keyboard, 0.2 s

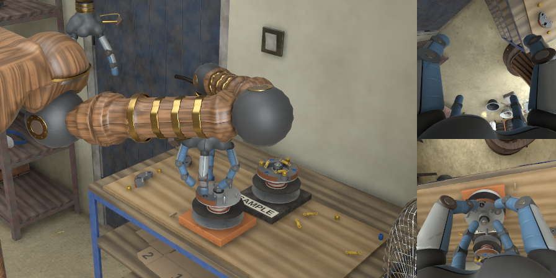R 13 740 1291, -1 100 -4, 13 4 99, 54, tips 0 -37 178, 39 -1 179, 0 36 178, -41 0 179. L -386 587 1786, 0 100 0, 87 0 -50, 195, tips 0 110 179, 110 0 179, 0 -110 179, -110 0 179. Camera 900, 1 43 90, 100 -2 0

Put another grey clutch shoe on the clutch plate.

R> a6 r14 w32 q7 z5 index 0 1 0 middle 0 1 0 ring 1 1 0
